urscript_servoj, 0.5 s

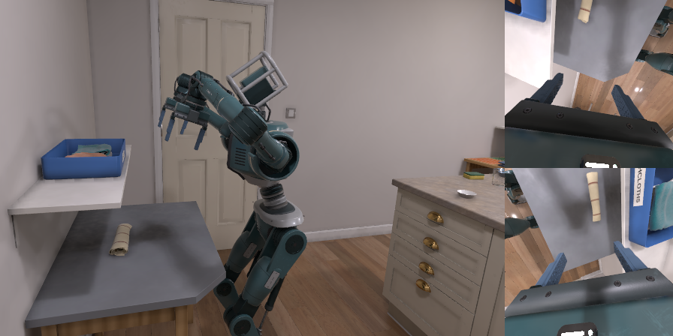R joints 124 52 -78 118 110 -105 -21, 369 -198 1222, 33 1 -94, 94 1 33, 88. L joints 127 48 -81 116 111 -104 -18, 368 175 1225, 32 0 -95, -95 0 -32, 91. Torso joints 400. Base. Camera 514 1330 1426, -32 -92 -24, -95 32 4
servoj([2.1639, 0.9107, -1.3632, 2.0528, 1.9194, -1.8412, -0.3683]) # right
rq_move(50) # right
servoj([2.2112, 0.8312, -1.4143, 2.0267, 1.9441, -1.8178, -0.3099]) # left
rq_move(44) # left
set_torso([0.400])
set_base([0.000, 0.000, 0.0000])

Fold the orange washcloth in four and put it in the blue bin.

servoj([2.1641, 0.9148, -1.3629, 2.0568, 1.9257, -1.8450, -0.3681]) # right
servoj([2.2152, 0.8355, -1.4195, 2.0306, 1.9512, -1.8176, -0.3105]) # left
